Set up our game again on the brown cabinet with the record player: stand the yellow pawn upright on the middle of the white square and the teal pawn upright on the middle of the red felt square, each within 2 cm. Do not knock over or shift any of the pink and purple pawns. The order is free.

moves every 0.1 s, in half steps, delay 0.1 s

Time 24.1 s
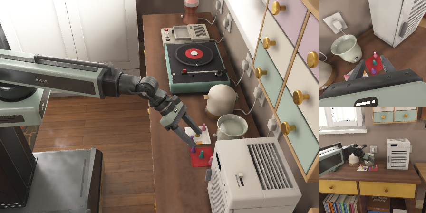C544 R536729441568567469458500409055e466684468

hold
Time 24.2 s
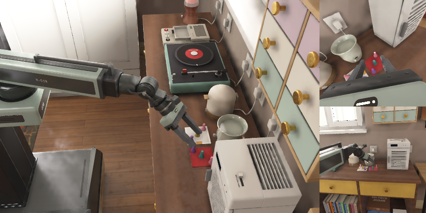C544 R536729441568567469458500409055e466684468

done
